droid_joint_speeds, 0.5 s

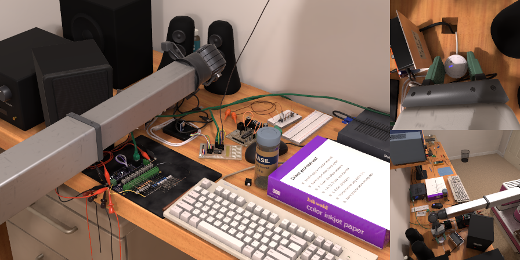R joints 88 90 337 320 45 -97 83, 118 -1171 788, 69 14 -71, 21 -98 0, 49. Camera -924 -2 1661, 53 -66 -53, -78 -63 1

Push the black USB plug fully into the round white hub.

[0.03, 0.00, -0.037, -0.037, 0.00, 0.41, 0.42, 0.54]
